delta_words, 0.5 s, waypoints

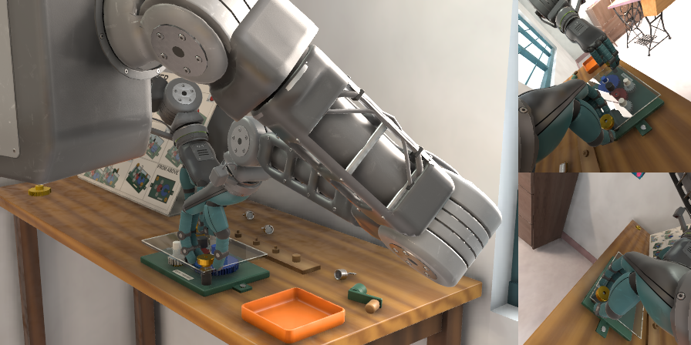R -84 422 1134, 0 100 -2, -72 1 69, 34, tips 15 22 124, 24 71 125, 6 71 125, -10 40 66. L -108 420 1317, -2 100 1, -52 -2 85, 33, tips 15 -23 124, 24 -71 125, 6 -71 125, -10 -40 66. Base. Camera 1278, 0 24 97, 100 1 0

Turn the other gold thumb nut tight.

R up 1 away 1 tipaway 1 ccw 45 tipleft 1 open 1t500499500i500500500m500500500r500500500 L left 2 near 1 ccw 45 tipright 1 close 1t501501500i500500500m500500500r500500500 B500500500
